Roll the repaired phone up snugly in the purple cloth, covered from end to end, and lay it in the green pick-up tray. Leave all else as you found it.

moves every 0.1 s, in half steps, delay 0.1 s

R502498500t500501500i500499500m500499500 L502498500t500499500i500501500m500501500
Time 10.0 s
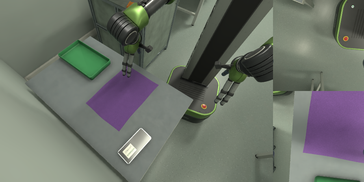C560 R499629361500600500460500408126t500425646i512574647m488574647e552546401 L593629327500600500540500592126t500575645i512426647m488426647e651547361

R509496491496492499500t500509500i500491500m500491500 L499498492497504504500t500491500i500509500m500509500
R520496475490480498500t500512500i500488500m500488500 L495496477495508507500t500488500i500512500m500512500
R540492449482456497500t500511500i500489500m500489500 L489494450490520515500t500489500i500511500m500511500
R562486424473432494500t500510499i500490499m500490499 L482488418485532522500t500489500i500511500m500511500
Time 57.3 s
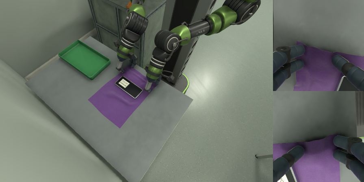C560 R490650369500600499571500571042t500470645i512530646m488528647e505586467 L522651342501600501445501416034t500524644i512473646m488473646e608585394

Rt500501500i500496500 Lt500496499i500506499m500506499
Lt500501501i500505500m500504500
Rt500502500m500498500
R498510498t500505500i500495500m500495500 L497508495t500496499i500509499m500508499
R495510495 L495510491t500488496i500515497m500514497
R493512493i500500501 L494510489t500486494i500517496m500516496
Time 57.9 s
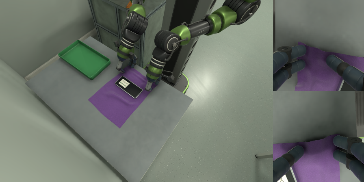C560 R490650369500600499571500571041t500471646i512529646m488528647e505586467 L522651342501600501445502416026t500518643i512475645m488475645e607585394

R491512491t500499500m500498500 L492510487t500488496i500518496m500513497
R491512491t500506498i500494499m500494499 L490510486t500492497i500517496m500509498
R489512490t500513496i500486497m500487497 L492508487t500495499i500512497m500506499
R489512490t500520493i500479495m500480495 L492508487t500495500i500510499m500506500
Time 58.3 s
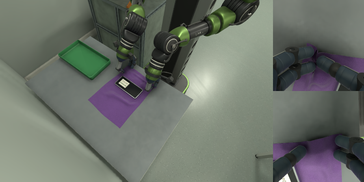C560 R489650368501600500571499571039t500475645i512533647m488529647e505586466 L521652340501600501445501416000t500504638i512489642m488491642e606585393

R488510488i500479495m500481495 L492510487t500496500m500505500
R489508490t500512496i500481496m500486496 L492510489t500496499i500507499m500506499
R489508490t500507498i500486497m500491498 L492512487t500495498i500510498m500507498
R491508491t500506499i500490499m500493499
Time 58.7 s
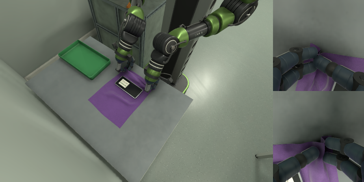C560 R488651367500600500571500571000t500495638i512513642m488510642e505587465 L520652339501600501445501416000t500501638i512490643m488492642e604586393

R493508491t500505499i500492499m500494499 L494512489
R495510493t500505499i500492499m500493499 L493512491m500507498
R495512493t500506498 Lt500495498
Rt500506498i500491498m500492498 L495512491i500511497m500507498
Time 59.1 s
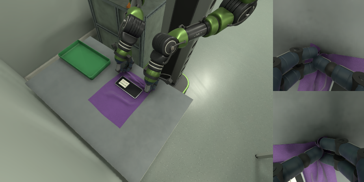C560 R487651366500600499571500571000t500497639i512510643m488508643e505587464 L520651338501600501445501416000t500501638i512491643m488493642e604586393

R495514495t500507498m500491498
Lm500508498
Rt500507497i500490497 Lt500495498i500511497
Ri500489497m500490496
Rt500507496 Li500511497
Rm500490497 Lt500494498m500509497
Lt500494497i500512496
hold
Lt500493496m500510496
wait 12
R495500493 L495498493
R495484493 L495484491
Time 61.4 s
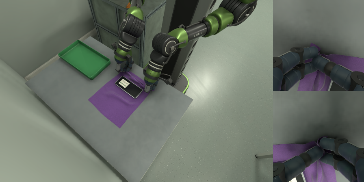C560 R487651366500600499571500571000t500498640i512510643m488508643e505587464 L520651338501600501445501416000t500500639i512491644m488493643e603586393

R493474491t500508496i500489497m500489496 L493474491i500512496
R495468495t500509496 L495470493i500511496
R498478500i500490496 L498478500
Rt500510495i500489496m500489496 Lt500492496
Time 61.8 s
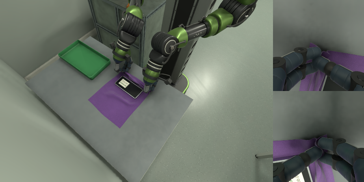C560 R486647364500600499571500571000t500497641i512508644m488507644e505587464 L518647336500600501445501416000t500500639i512495644m488495643e603586392

R502496502 Li500509496m500509497
Rt500511495
Ri500489495m500489495 Li500510496m500509496
Lt500491496m500509496
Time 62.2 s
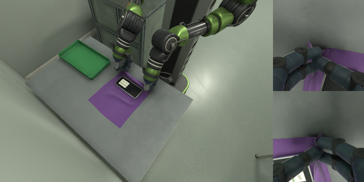C560 R486647365500600499571500571000t500496641i512508645m488506645e505587464 L518646337500600500445501416000t500500640i512496644m488496644e603586393

Rt500512494i500488495
Rm500488495 Li500510495
Lt500490495m500510495
Li500511495
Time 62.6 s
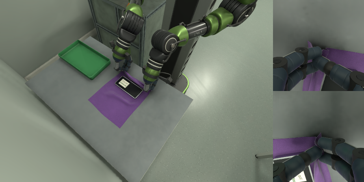C560 R486647365500600499571500571000t500496642i512508645m488506645e505587464 L518647337500600500445501416000t500500640i512496644m488496644e603586393

hold
Rm500488494
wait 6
R498496498 L498494498
R493492491 L495490493
R485490480 L484490483
R476494470 L476496474
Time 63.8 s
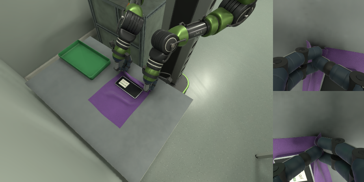C560 R485646364500600499571501571000t500496642i512508645m488506645e505587462 L518646336500600500445501416000t500500640i512496644m488496644e602586392

R471502465 L471504467
R469510465 L471510465
R478510474500500502500 L478510474
R488506488
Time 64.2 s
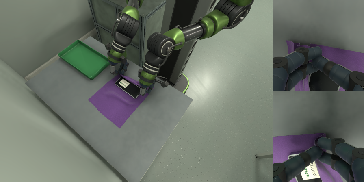C560 R480647358500600499571500571000t500496642i512508645m488506645e505587455 L513647330500600501445501416000t500500640i512496644m488496644e595587389

hold
L502500502
Lt500493497i500508496m500508497
Lt500499500i500503498m500503499
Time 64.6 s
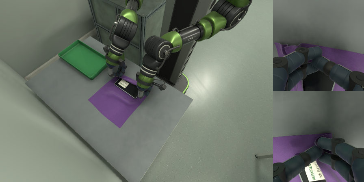C560 R479647357499600499571501571000t500496642i512508645m488506645e505587455 L512647329500600500445501416000t500500640i512496644m488496644e595587388

Lt500504502i500499500m500499501
L502492502t500507502i500496501m500496501
L502484502t500514503i500490502m500490502
L510474516t500520504i500484502m500484502
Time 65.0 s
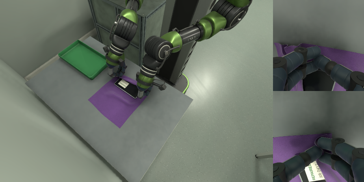C560 R479647357499600499571501571000t500496642i512508645m488506645e505587455 L512647329500600500445501416000t500505642i512493645m488493645e595587388

L520466531t500518502i500484501m500485501
L529470547t500511501
L534478556i500495500m500496500
L533490551t500501500i500499500
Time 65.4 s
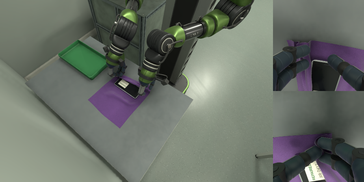C560 R479647357499600499571501571000t500496642i512508645m488506645e505587455 L515642334500600500445500416029t500524645i512477647m488478647e601586391

L526494540500500500500
L516496525
hold
hold
